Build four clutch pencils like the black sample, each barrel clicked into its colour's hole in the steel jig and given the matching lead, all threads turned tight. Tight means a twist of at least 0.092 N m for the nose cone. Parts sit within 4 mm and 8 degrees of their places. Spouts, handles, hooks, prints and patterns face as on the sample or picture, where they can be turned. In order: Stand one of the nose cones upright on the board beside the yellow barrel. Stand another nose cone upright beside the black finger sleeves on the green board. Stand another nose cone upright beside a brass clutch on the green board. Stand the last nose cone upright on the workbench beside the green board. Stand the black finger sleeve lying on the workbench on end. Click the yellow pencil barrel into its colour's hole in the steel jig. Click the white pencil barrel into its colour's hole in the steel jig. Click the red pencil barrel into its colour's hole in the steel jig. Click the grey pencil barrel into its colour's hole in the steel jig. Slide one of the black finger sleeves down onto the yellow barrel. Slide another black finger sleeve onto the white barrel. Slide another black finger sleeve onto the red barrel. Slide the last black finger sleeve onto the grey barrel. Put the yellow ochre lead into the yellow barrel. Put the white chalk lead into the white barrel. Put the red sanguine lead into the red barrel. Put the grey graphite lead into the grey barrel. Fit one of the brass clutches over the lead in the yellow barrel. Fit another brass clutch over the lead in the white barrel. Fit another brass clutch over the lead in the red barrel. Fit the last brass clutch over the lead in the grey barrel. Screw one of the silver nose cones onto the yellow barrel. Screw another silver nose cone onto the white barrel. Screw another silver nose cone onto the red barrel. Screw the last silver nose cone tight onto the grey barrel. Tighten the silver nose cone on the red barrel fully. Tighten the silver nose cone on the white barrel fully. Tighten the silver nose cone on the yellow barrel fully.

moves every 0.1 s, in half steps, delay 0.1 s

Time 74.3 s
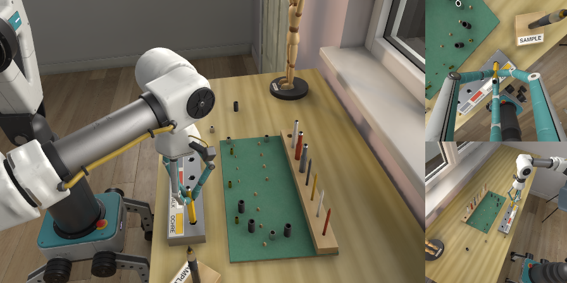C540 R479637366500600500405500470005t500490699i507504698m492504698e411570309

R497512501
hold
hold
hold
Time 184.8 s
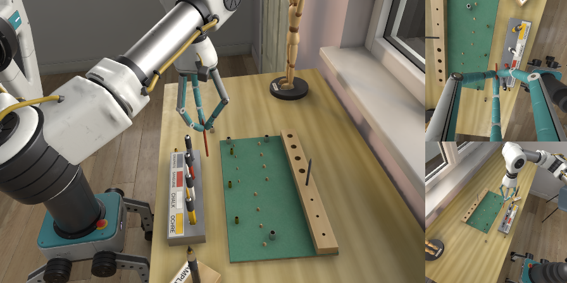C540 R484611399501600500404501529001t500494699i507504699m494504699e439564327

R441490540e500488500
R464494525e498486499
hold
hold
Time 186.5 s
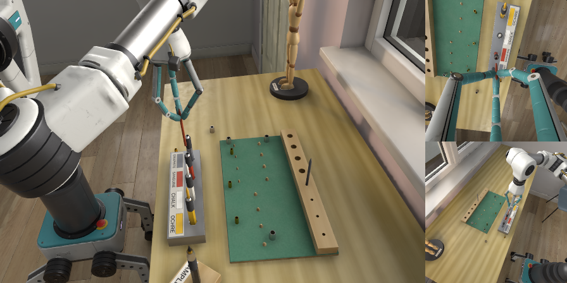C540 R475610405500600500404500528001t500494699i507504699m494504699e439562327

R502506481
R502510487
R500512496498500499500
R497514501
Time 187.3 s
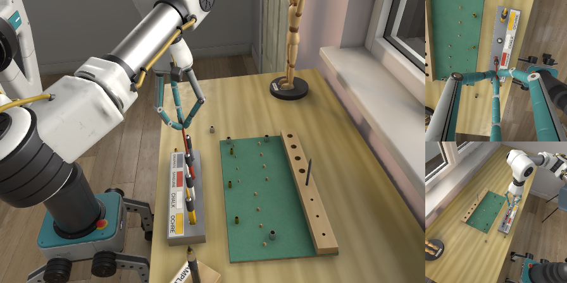C540 R476614401500600500404500528001t500494699i507504699m494504699e437564325

hold
hold
R496516503
R496536503
R496566503
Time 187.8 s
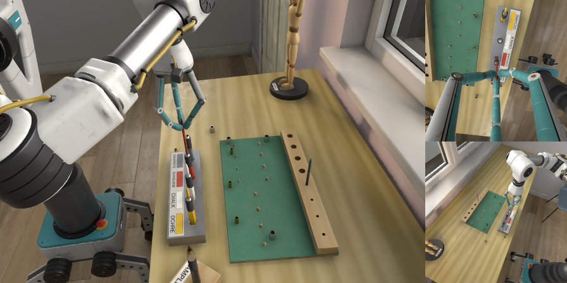C540 R476616402500600500404500528001t500494699i507504699m494504699e437565325

R498582504
R498584504
R498570504
R496550503
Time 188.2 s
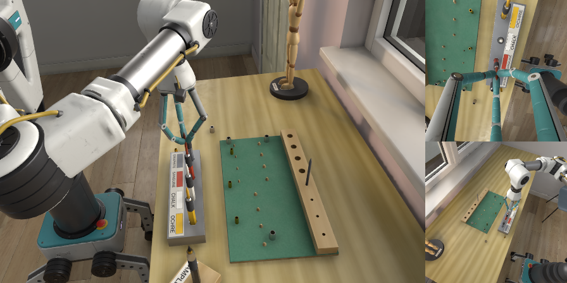C540 R476629402500600499404500529001t500494699i507504699m494504699e436570324

R496532503
R499516502
hold
hold
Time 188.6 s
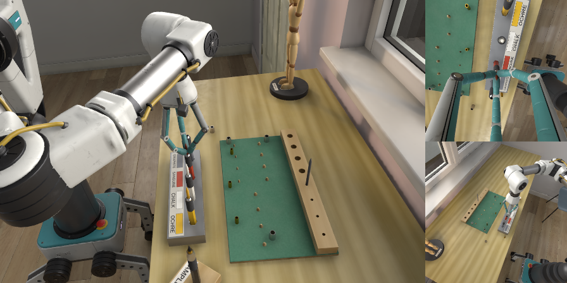C540 R476634402500600500404500528001t500494699i507504699m494504699e435571324

hold
R496502503t500507498i489494496m510494497
R496504503t500508497i488493495m511493496
hold
R497504501
Rm512494495
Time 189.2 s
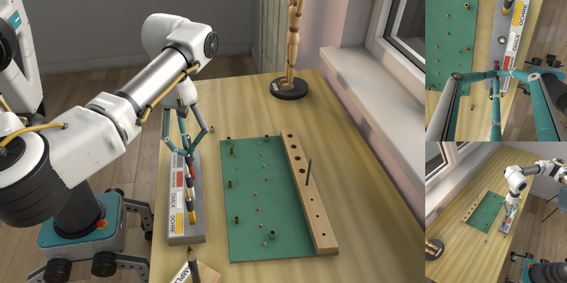C540 R476635402500600500404500528001t500494699i507504698m494504699e435571324

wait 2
R499502502t500504499i494497498m506497498
R499500502t500501500i499500500m500500501
R499498502t500499500i501500500m499500500
R497494501
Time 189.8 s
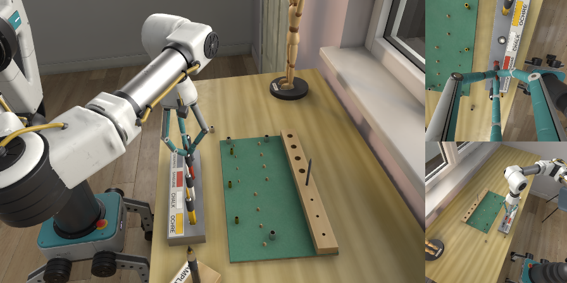C540 R476635402500600500404500529003t500493699i508505699m493505700e435571324

R497478501t500499500
R499456502t500499500i501501500m499501500
R508428502500504500500t500491500i507504500m493504500e505472503
R522412500500510500500t500488500i509506500m491505500e509466504
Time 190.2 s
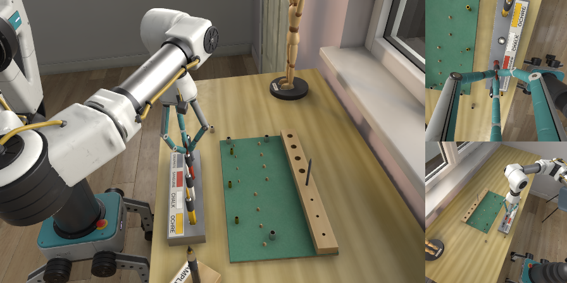C540 R476629402500600500404500529008t500490699i510506699m491505699e436569324

R559424493500526500500t500491500i507504500m493504500
R595450487500542500500i502501500
R621484482500554500500
R631508480500560500500i499499501
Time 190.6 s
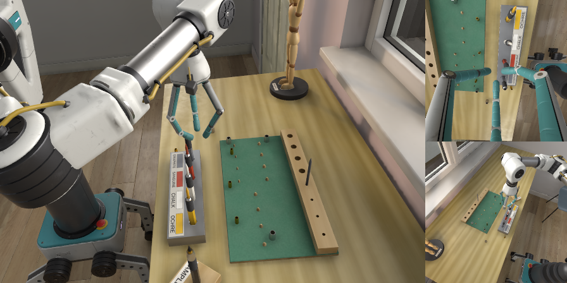C540 R490620400500600500412500547024t500481699i516509699m484509699e440566329

R634522480499560497500
R634528480499560497500
R636530479499560497500
R636528479499560497500
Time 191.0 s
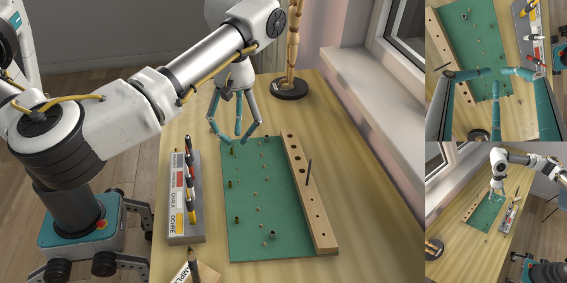C540 R512624396499600500433499574024t500481699i516509700m484509699e448567337

R636528480499562497500
R636528480499560497500
R628526481499558497500
R619524483499552497500
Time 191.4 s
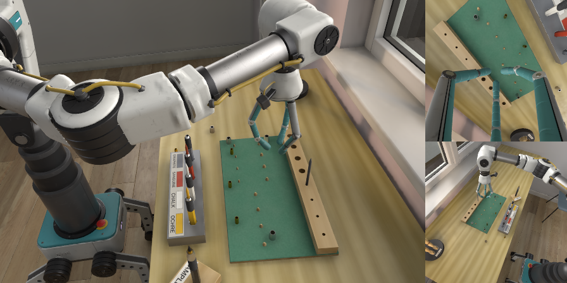C540 R535629393499600501462499592024t500481699i516509700m484509699e457567351

R593518487499542497500
R569512491497532496500
R538506494
hold
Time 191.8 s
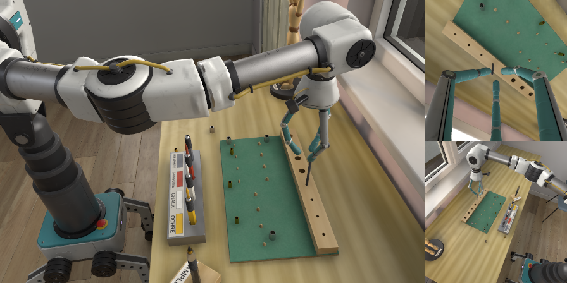C540 R548632391499600500481500598024t500481699i516509700m484509699e463566364

R504498500499504497500
hold
hold
hold
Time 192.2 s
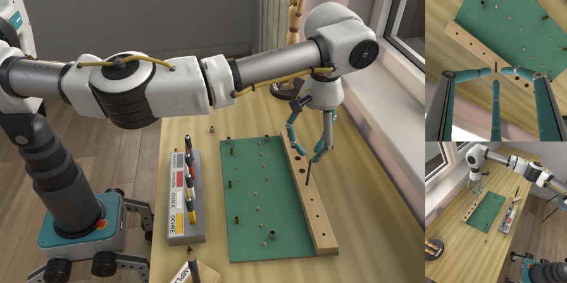C540 R549632390500600500483500599024t500481699i516509700m484509699e463566364

R496514503t500504501i495497500m504497500
R498532504
R498546504t500504500i495497500m504497500
R499546502t500506500i495497500m504498500
R497532501t500506500i495497500m504498500
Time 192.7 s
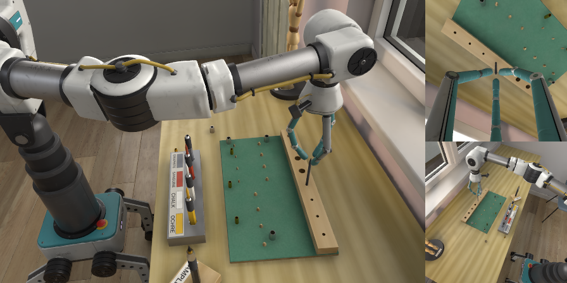C540 R550638391500600500483500599014t500486700i511506700m488506699e463569365

Rt500505500i495497500m504498500
R496504503t500506500i495497500m504498500
Rt500506500i495498500m504498500
Rt500502499i497498499m503499499
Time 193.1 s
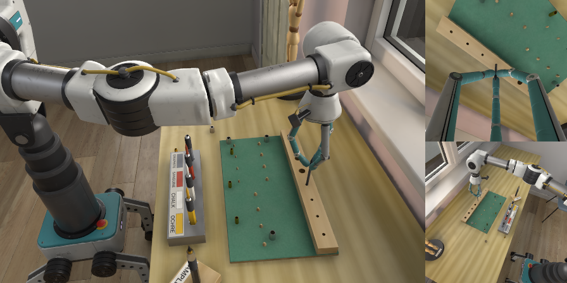C540 R550641391500600500483500599003t500492700i506503700m492505700e463570365

Rt500505497i492495496m508495496
Rt500506497i490494495m510493495
Rt500507497m509494496
Ri492496496
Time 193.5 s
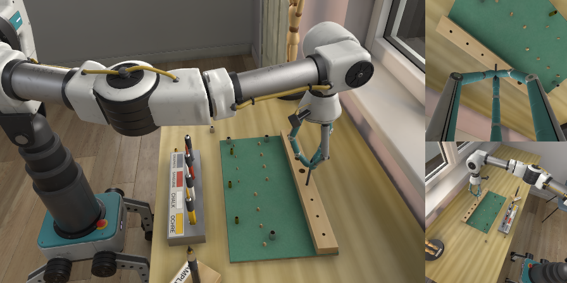C540 R550641391500600500483500599001t500493699i504502700m492504699e463570365

hold
R496496500t500506498m509495497
R491494500
R491484500
R491468500
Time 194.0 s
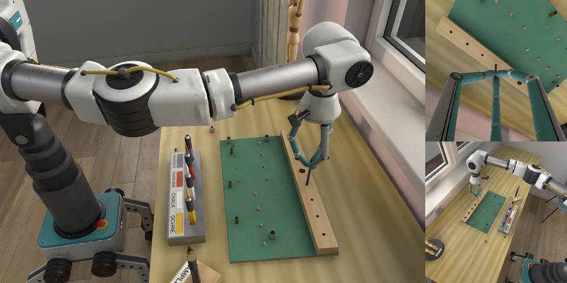C540 R549641390500600500483500599001t500493699i504503699m492504700e463570364

R492442503
R488416506
R473400514
R447396523
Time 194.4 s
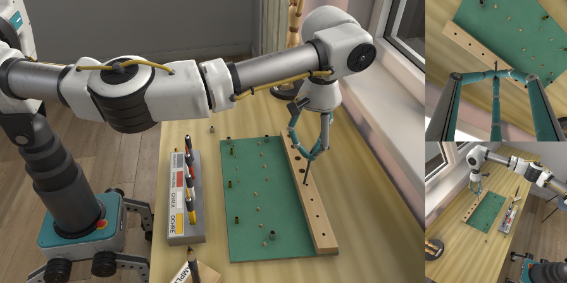C540 R548630391500600500483500599001t500493699i504503699m492505700e462565362

R419410535
R395434543
R381458550e466496433
R373474553m509494496
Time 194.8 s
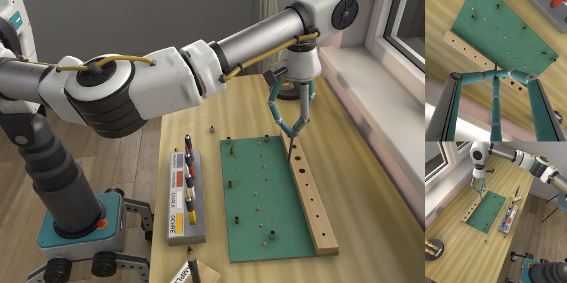C540 R533618397501600500483500599001t500493699i504503699m492505700e457562352

R370480555
R369482557
R369482557
R371482556
